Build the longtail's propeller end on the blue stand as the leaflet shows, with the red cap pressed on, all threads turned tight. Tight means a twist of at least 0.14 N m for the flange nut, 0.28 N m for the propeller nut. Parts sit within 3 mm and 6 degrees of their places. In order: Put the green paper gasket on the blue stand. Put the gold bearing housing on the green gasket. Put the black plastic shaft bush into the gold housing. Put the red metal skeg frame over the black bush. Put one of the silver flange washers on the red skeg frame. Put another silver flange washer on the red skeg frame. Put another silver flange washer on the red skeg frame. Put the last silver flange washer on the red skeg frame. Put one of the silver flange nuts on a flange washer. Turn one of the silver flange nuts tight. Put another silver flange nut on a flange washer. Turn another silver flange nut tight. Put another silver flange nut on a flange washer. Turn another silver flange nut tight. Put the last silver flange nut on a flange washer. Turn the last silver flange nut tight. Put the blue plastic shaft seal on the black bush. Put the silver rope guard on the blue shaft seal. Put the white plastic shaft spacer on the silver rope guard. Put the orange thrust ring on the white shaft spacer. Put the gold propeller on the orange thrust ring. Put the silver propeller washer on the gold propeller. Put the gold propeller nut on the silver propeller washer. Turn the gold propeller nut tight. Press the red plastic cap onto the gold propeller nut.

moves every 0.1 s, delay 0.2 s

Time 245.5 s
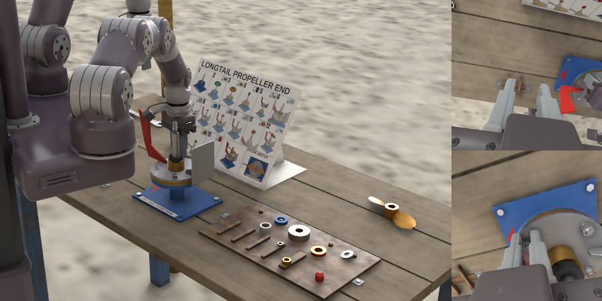C525 R470711696500600500564499424012e458609643 L442659741500600500571500430030e418555696

R497499500500442500500
R497499499500439500500
R496499499500439500500
R496499499500439500500
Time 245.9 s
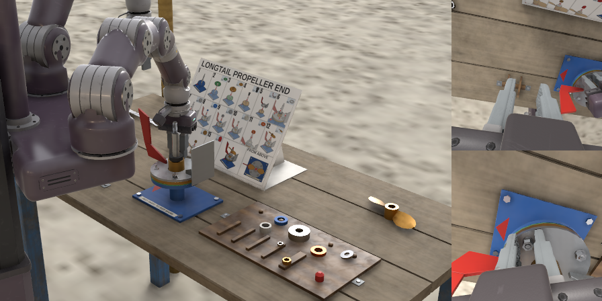C525 R469711696500600499600500502022e458609643 L442659741500600500571500430030e418555696

R497499498500440500500
R498498497501444500500
R498499497501464500500
R499499498500491500478
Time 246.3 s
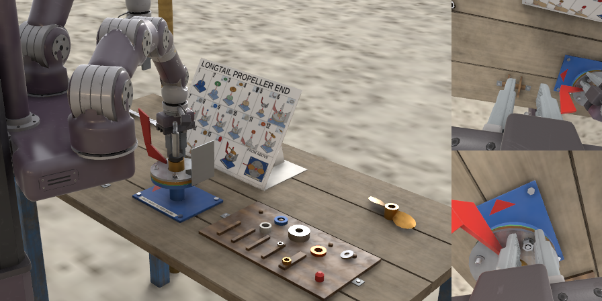C525 R468710696500600499572501570022e457608643 L442659741500600500571500430030e418555696

R501499500500523500500
R502498500500547500500
R503498500500558500500
R503498499500561500500
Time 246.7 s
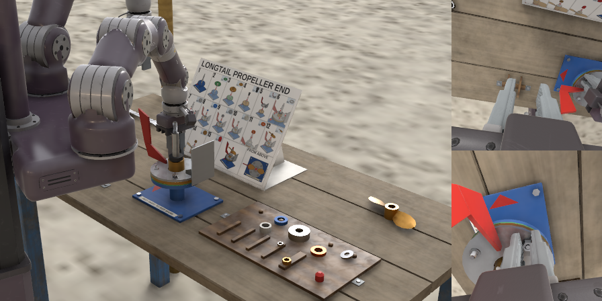C525 R468711696500600499586500552014e457609643 L442659741500600500571500430030e418555696

R503498498500561500500
R503498498500560500500
R502498497500560500500
R502498497500556500500
